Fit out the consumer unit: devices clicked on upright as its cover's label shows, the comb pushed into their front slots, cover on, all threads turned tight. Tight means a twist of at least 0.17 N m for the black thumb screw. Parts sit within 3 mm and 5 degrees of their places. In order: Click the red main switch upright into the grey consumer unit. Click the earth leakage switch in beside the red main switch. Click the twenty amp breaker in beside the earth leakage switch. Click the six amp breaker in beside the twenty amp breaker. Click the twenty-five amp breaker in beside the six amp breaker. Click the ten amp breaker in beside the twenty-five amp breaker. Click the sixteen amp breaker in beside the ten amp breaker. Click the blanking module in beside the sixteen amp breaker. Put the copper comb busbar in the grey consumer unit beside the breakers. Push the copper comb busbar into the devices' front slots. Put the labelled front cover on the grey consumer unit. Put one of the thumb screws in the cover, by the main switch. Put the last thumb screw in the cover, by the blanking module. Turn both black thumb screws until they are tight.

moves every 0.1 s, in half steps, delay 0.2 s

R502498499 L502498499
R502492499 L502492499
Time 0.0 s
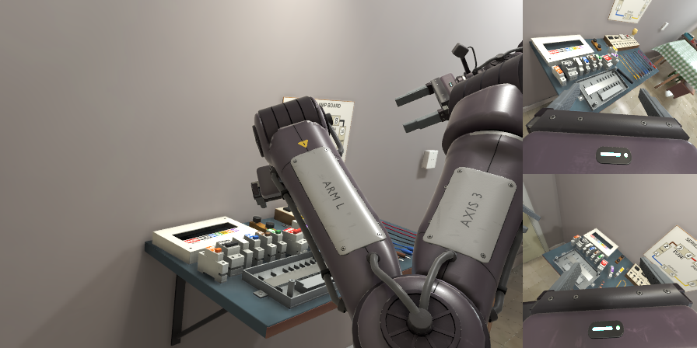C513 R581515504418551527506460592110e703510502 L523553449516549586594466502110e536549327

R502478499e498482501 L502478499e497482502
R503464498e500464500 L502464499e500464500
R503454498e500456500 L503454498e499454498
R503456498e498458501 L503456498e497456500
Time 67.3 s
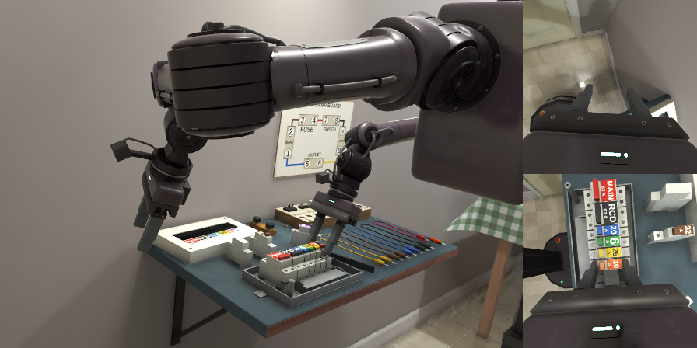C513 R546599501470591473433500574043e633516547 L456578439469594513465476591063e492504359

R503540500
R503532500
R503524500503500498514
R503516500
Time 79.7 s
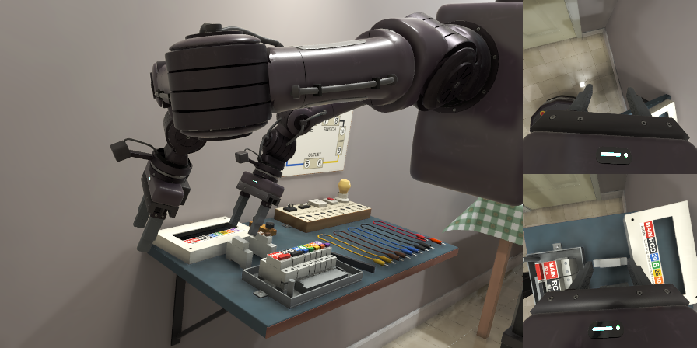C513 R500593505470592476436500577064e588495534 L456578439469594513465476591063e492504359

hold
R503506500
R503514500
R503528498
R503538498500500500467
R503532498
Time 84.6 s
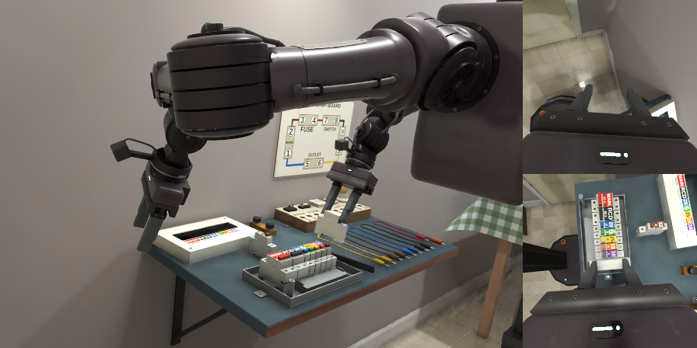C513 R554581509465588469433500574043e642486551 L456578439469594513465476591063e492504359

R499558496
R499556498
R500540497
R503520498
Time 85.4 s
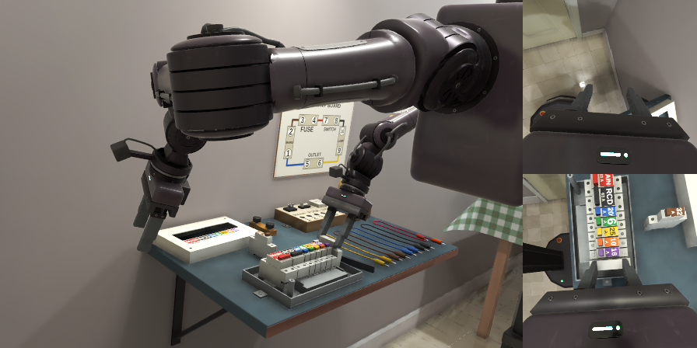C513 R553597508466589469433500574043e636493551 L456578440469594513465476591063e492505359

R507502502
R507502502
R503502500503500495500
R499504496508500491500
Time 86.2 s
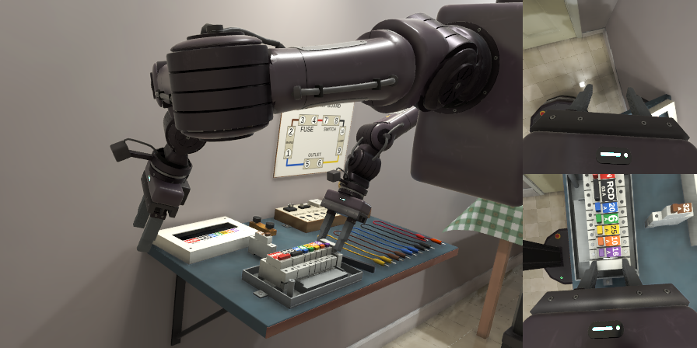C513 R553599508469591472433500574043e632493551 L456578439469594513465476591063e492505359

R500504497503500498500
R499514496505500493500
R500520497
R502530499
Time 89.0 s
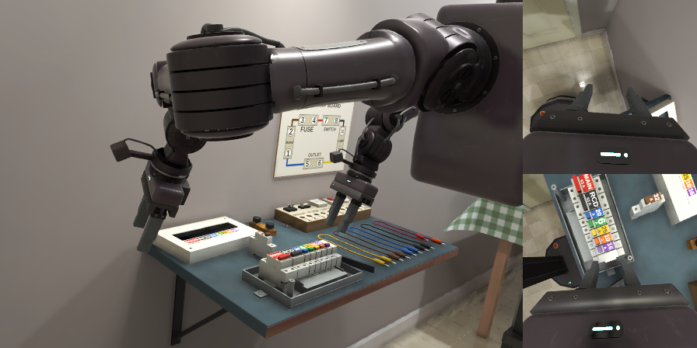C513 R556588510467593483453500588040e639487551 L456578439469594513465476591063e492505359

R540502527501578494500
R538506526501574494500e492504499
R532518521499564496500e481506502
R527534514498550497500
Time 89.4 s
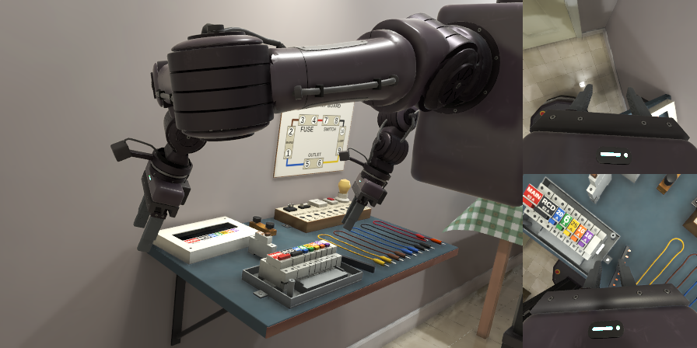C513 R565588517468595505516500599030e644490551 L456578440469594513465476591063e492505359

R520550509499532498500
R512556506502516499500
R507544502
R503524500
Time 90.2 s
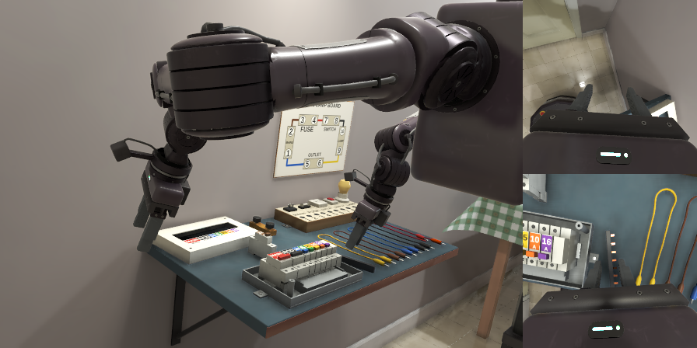C513 R571602521475595516553500585030e639497551 L456578440469594513465476591063e492504359

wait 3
R503504500
R503510500
R503522500498502501500
R501532502
R500538500
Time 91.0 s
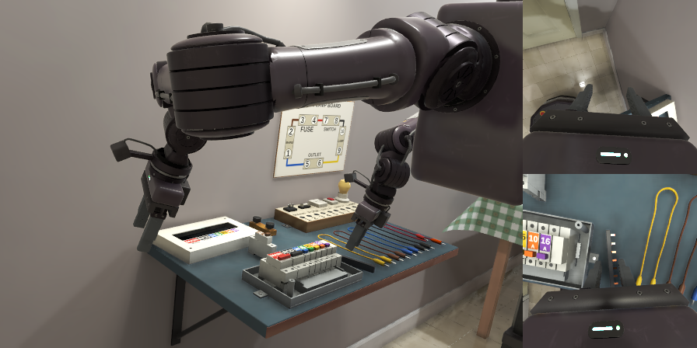C513 R571603521475595516553500585030e639497551 L456578439469594513465476591063e492504359

R500538500500500500470
R503526500
R503512500
hold
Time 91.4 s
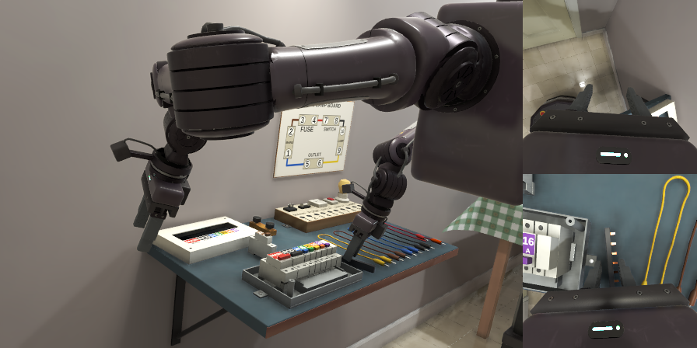C513 R570611521475596516554500584030e638502551 L456578440469594513465476591063e492504359

hold
hold
hold
hold
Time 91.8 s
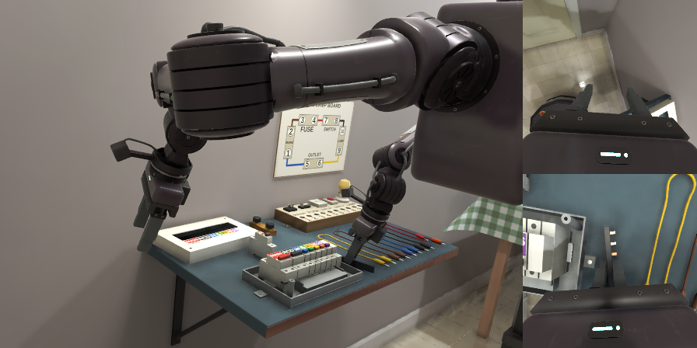C513 R570612521475596516554500584009e637503551 L456578439469594513465476591063e492504359

R503492500
R503480500e497484502
R502452499
R500426497
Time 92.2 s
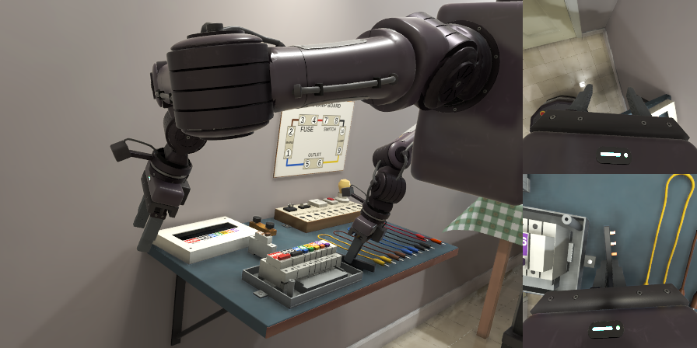C513 R571611521475596516554500584009e638502551 L456578440469594513465476591063e492504359

R498412491500494500500
R493412482500482500500
R480432462500462500500
R465460441502440499500
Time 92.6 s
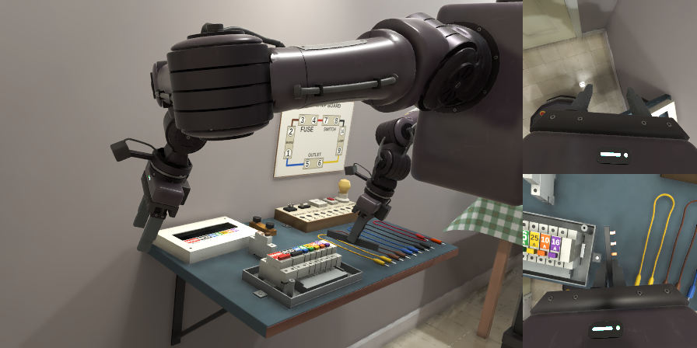C513 R570595520474595515551501586009e640495551 L456578440469594513465476591063e492505359

R453482419502422499500e435484498
R448494409500412500500e427488495
R449500405498408501500e421494491
R453504407498410501500e419500485
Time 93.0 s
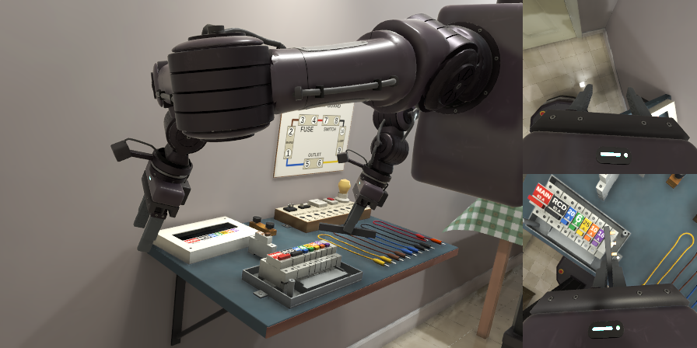C513 R563587508471596504513500599009e633489551 L456578440469594513465476591063e492505359

R462514420498422501500
R469520435498436501500
R480518459500458500500
R492512481500480500500
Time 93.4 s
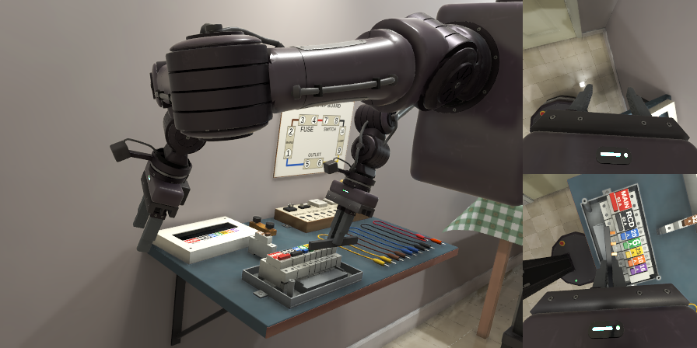C513 R552589489475596485449500586009e615489548 L456578439469594513465476591063e492505359

hold
R504500499498498501500
hold
hold
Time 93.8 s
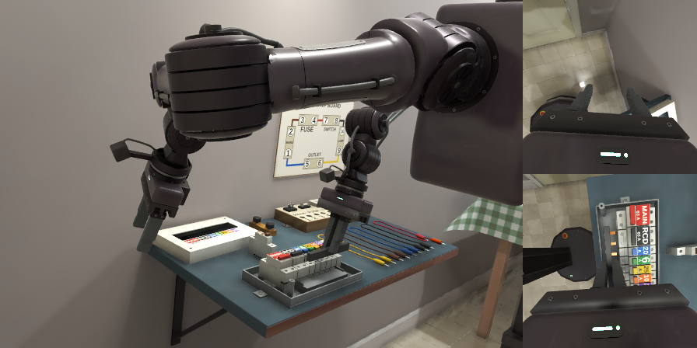C513 R549592483478596480433500574009e609491546 L456578439469594513465476591063e492505359

hold
R500504500
R502510499
R502524499500500503500
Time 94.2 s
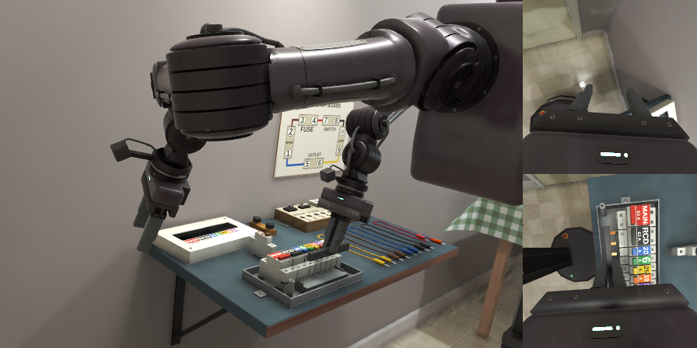C513 R549592483478595479433501574009e609491546 L456578439469594513465476591063e492505359

R502536499498500504500
R503544500498500504500
R502542499498500504500
R502528499
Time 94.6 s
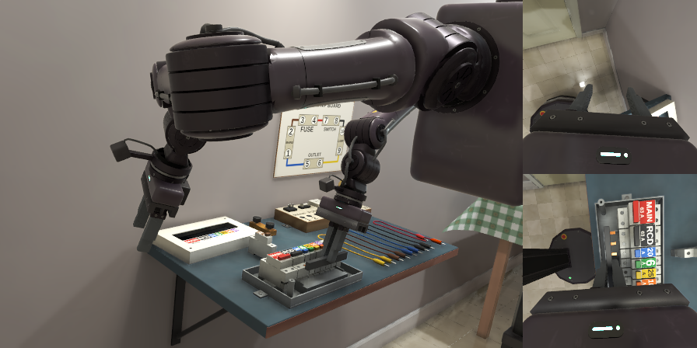C513 R549599482477595478432500574009e609495546 L456578439469594513465476591063e492505359

R502514499498500501500
R503508500
R503506500
R504504502
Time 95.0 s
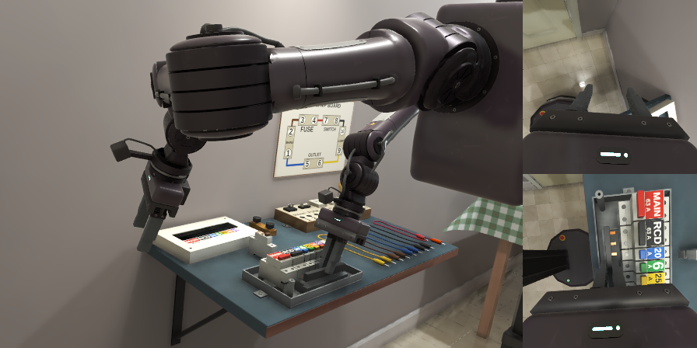C513 R548604482475594478432500574009e609499546 L456578440469594513465476591063e492505359

R507502502
R508500504
R507500502502500499500
R503502500503500498500
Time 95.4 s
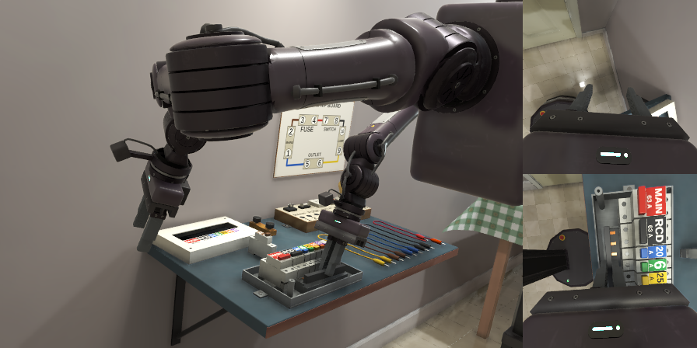C513 R549605483475594477432500574009e609500546 L456578439469594513465476591063e492505359

R503506500505500496500
hold
hold
hold
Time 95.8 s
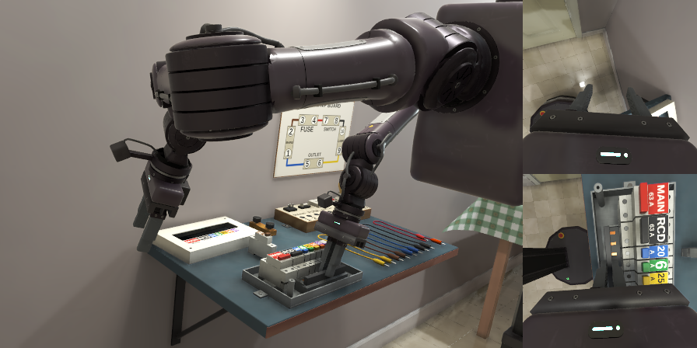C513 R549606483477595480432500574009e608500545 L456578439469594513465476591063e492505359

R503500500498500501510
R503500500500500500509
R503500500500500500500
hold
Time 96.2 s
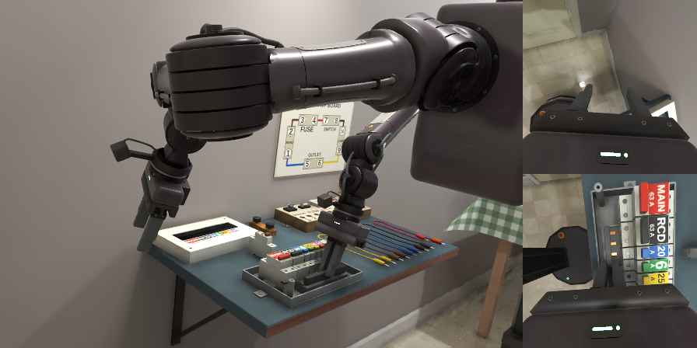C513 R549606483477595479432500574009e607500545 L456578439469594513465476591063e492505359

hold
hold
hold
hold
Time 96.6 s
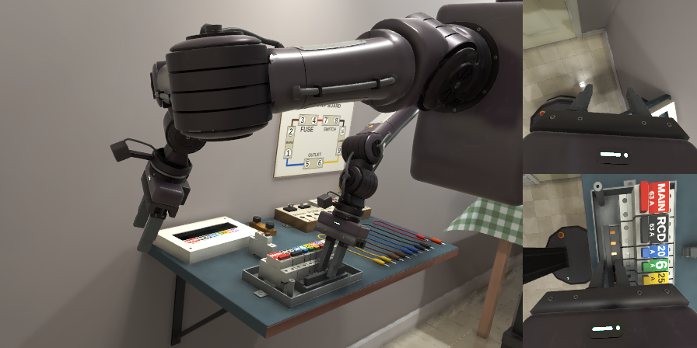C513 R549606483477595479432500574018e607500545 L456578440469594513465476591063e492505359

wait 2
R502492499
R502484499
R503478500
R503476498
R508480491
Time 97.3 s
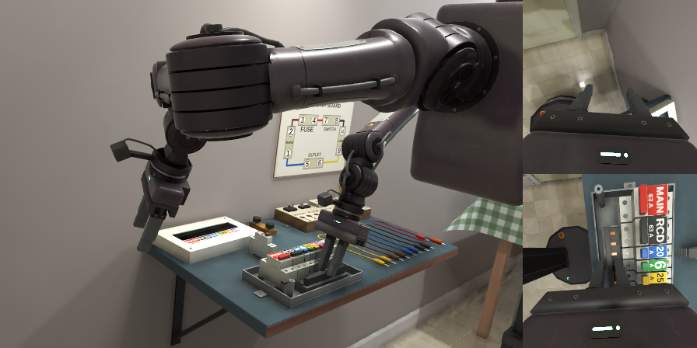C513 R549605483477595479432500574018e607499545 L456578439469594513465476591063e492505359

R516488485
R521498481e495500497
R522506480e495506497
R519514482e496510498
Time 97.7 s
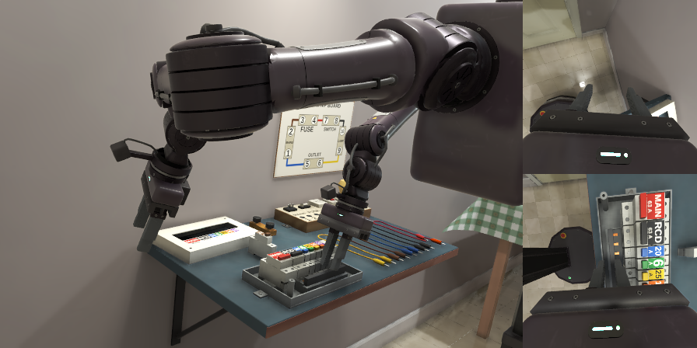C513 R550601481477595479432500574018e608497546 L456578439469594513465476591063e492505359

R512520490
R505522496
R501518502
R497512505
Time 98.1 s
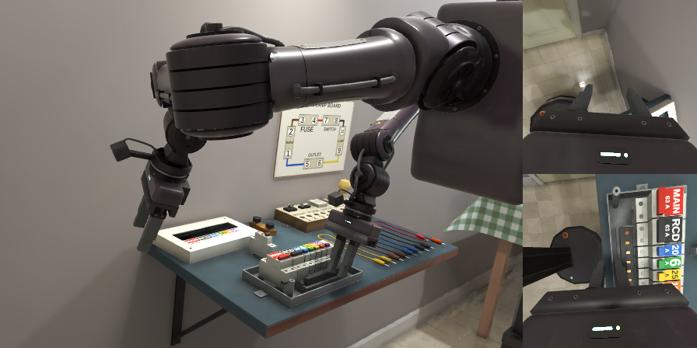C513 R554604477477595479432500574018e607499545 L456578439469594513465476591063e492504359

R495504509
R492500512
R488498514
R487498516
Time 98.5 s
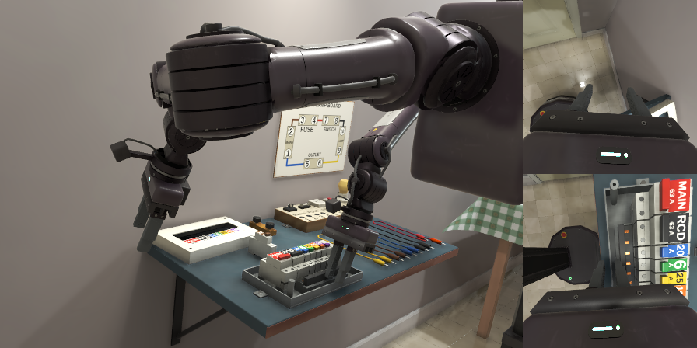C513 R553607478477595479432500574018e607501545 L456578439469594513465476591063e492504359

R487498516
R490500513
R492500512
R492500512
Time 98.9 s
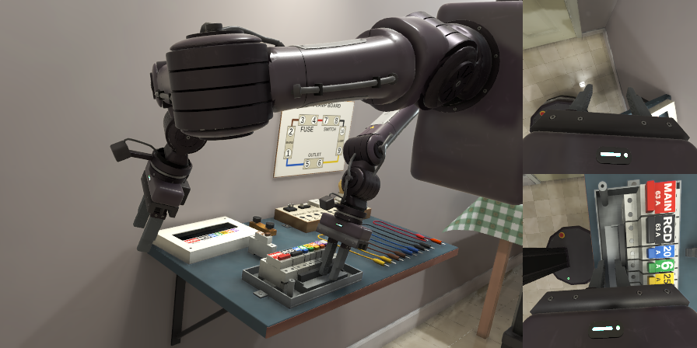C513 R550607482478595479432500574017e607500545 L456578439469594513465476591063e492504359

R493500511
R498500504
R504498499
R508496494
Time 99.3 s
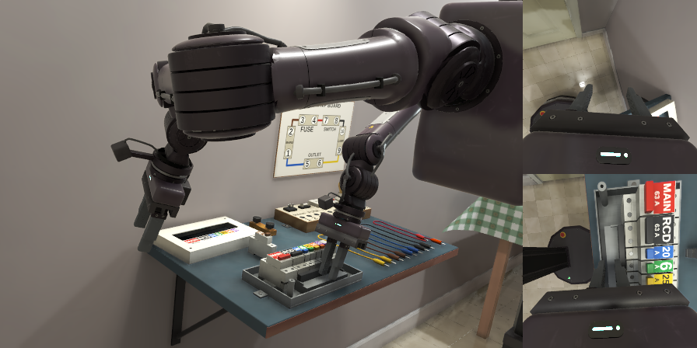C513 R550607482478595478432501573017e607500545 L456578439469594513465476591063e492505359

R509494493
R509494493
hold
hold
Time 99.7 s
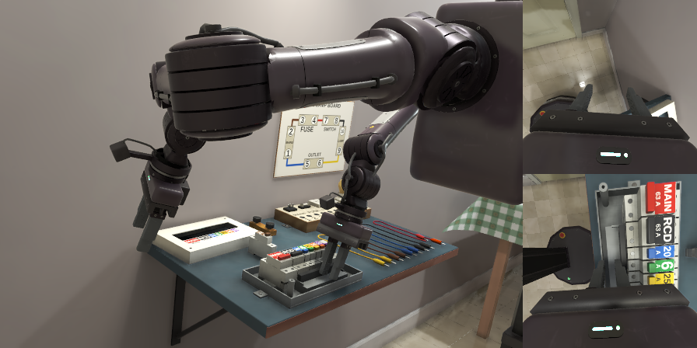C513 R550606481477595479432500574018e607500545 L456578440469594513465476591063e492504359

hold
R503494500 L503498507500504500460
R503482500 L502498519497508500460
R503458500 L502498544494522499460e482540545
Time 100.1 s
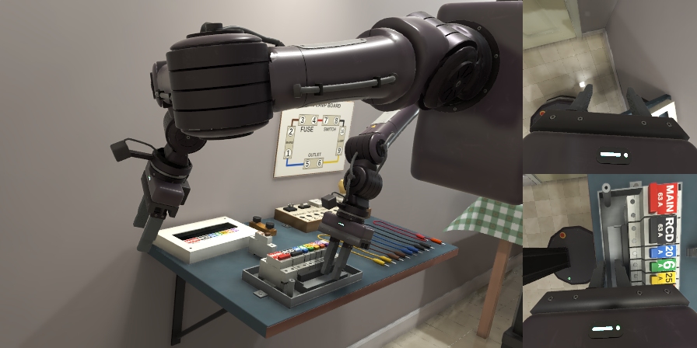C513 R551606480477595479432500574018e607500545 L456578439469594513465476591063e492504359

R500438503500502500482 L500498574493538501460e474542567
R493430513500508500500 L500498602490550503460e466532592
R485436530500516500500 L501498620487558503470e461514611
R470460555500530500500 L502496627488562504500e463494614
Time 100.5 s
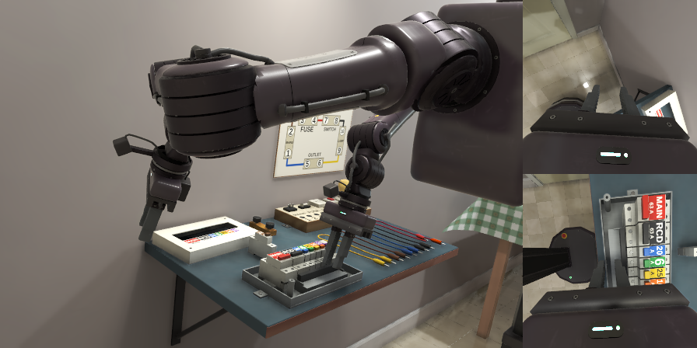C513 R551600481477595479433500574018e609495546 L456578446471595514477479595037e489511367

R455480575500542500500 L502498627489564506500e470478613
R444492591500550500500 L499506627489564509500e480472613
R441496599500556500500 L498520622490562510500e494488615
R438498601498558501500 L500550605493554511500e507510599
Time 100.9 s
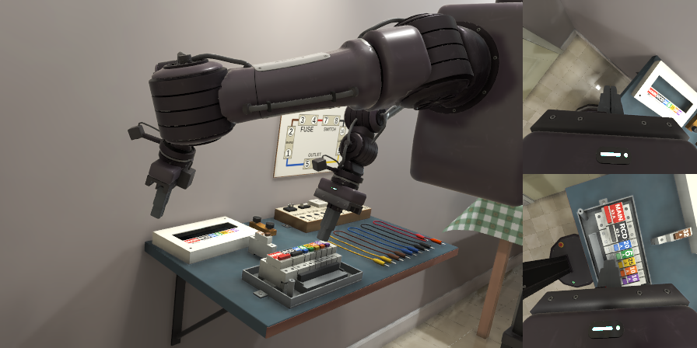C513 R544588492473595485450500587000e613490548 L456579476477596517527489596000e482511391

R438498601500558503500 L500576587496544508500e518530583
R439498603501558502500 L501586556499528506500e521540558
R440498601500556500500 L503584526500514503500
R440498601500556500500 L504558505
